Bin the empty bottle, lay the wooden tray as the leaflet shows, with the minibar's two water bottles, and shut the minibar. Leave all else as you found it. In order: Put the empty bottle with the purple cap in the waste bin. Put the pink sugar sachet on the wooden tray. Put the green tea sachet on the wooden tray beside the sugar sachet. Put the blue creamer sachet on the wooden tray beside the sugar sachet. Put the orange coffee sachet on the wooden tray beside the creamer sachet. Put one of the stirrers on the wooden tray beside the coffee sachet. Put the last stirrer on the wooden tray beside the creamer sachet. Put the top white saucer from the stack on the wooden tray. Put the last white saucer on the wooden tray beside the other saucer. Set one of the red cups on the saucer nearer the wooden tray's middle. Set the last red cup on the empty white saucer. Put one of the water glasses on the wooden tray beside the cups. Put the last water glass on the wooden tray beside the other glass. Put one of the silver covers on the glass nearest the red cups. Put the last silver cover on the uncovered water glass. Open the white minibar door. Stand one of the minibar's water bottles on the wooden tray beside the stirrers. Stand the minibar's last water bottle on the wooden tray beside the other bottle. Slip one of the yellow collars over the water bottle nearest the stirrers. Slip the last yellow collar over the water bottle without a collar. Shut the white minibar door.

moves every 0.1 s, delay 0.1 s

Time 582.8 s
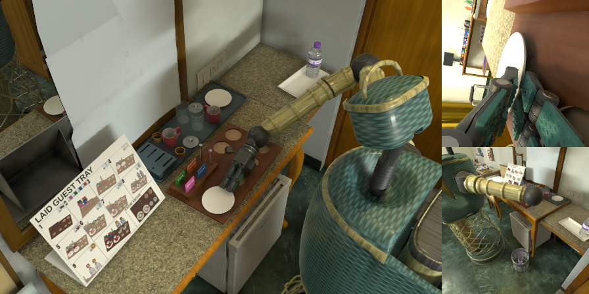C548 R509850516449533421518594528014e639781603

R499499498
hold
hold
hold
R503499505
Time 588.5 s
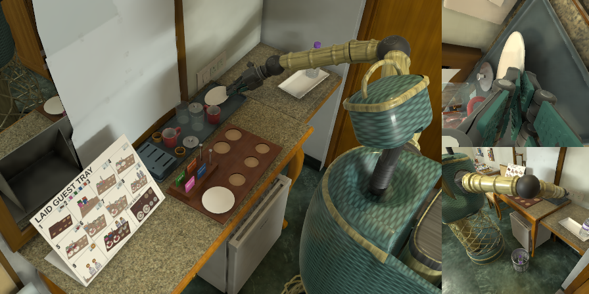C548 R513843644418557497557582502004e660760600

R503473483499496510500
R505470468499492506500
R505469458499489504500e520500494
R504473453499487502500e518499494
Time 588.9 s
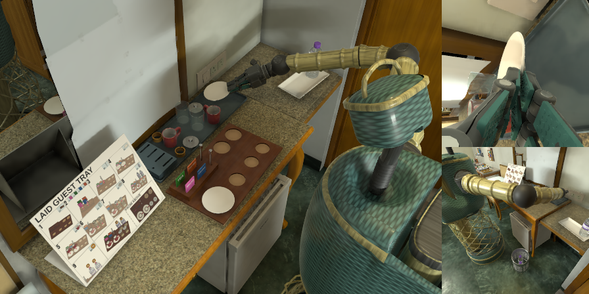C548 R515832637411545491545589504004e670766598

R505480450499486502500
R506485448499486502500
R506490447499485502500
R506493446498485502500
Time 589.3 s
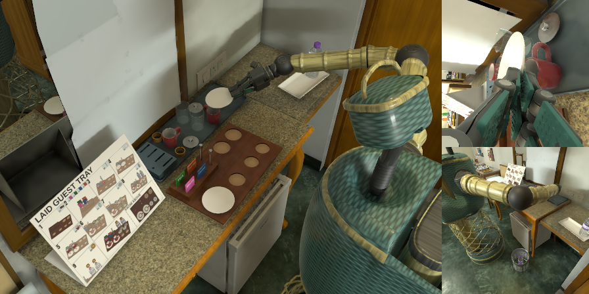C548 R517823616413542474541591512004e677765596

R505495446498485501500
R506495446499485502500
R507496445499485502500
R507496445499485502500
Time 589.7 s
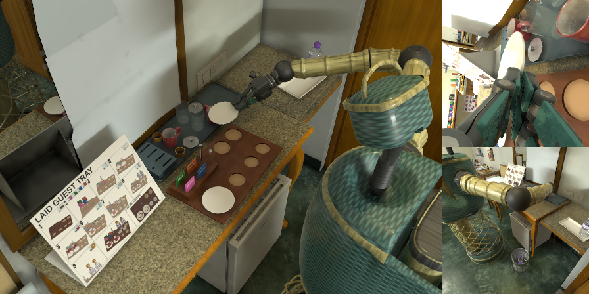C548 R520820593420540454535592519004e679766595

R506495446498484501500e497505502
R506496446498485501500e495504502
R507498446499485502500
R507499446499485502500
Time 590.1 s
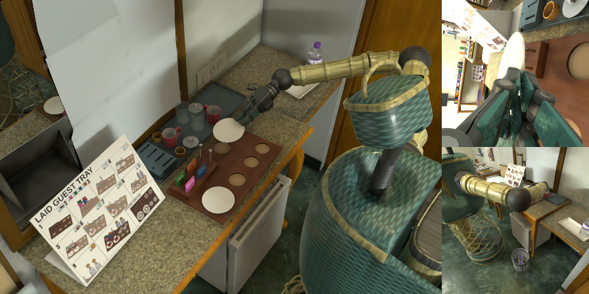C548 R523819569431537437528593524004e678767596

R506509450499486501500
R505523455498488501500
R504535468498491501500
R503542479499494501500
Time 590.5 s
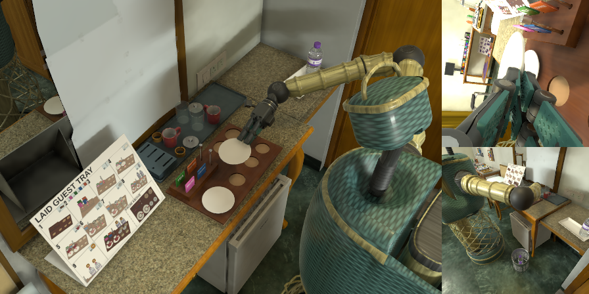C548 R526823548445535424521594528004e672768598

R501537489
R500527497
R500514500e498509500
R500504500
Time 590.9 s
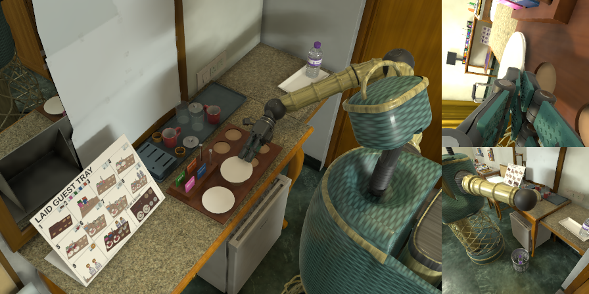C548 R526839542448533421518594528003e666773599

hold
R500499499
hold
hold
R500510501
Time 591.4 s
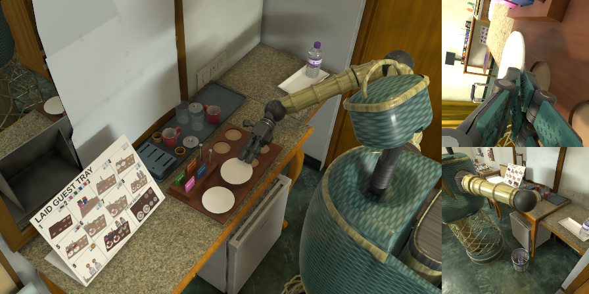C548 R526840542448534421518594528003e666774599

R500519502
R500519502
R501515501
R501510500
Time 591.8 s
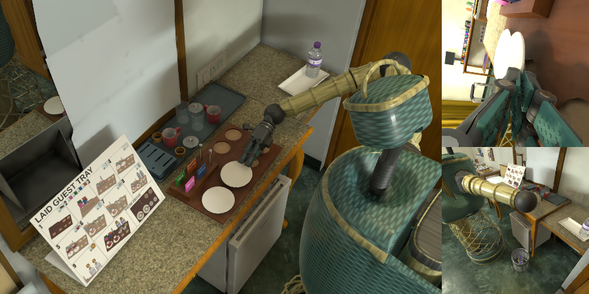C548 R526846543449534421518594528003e664777600

R500507499
R499505498
R498504497500500500510
R498502497501499499507
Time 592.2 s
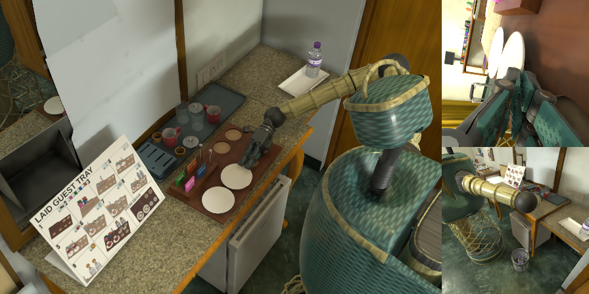C548 R527849543448533421518594528004e664778600

R499498499
R499498499500500499500
hold
hold
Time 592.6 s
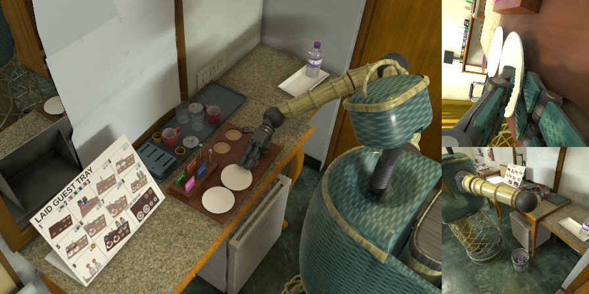C548 R526850542449534421518594529013e663778600

R503500504
R506499509
R508495513
R508488513
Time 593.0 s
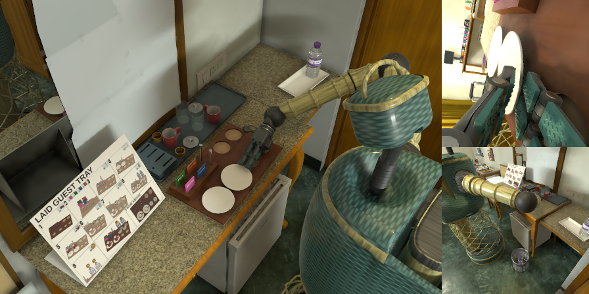C548 R528849544449534421518594528013e664777600

R504473509501501499500
R496460504501502498540e512486497
R484465505503505493540
R473479508505509489540
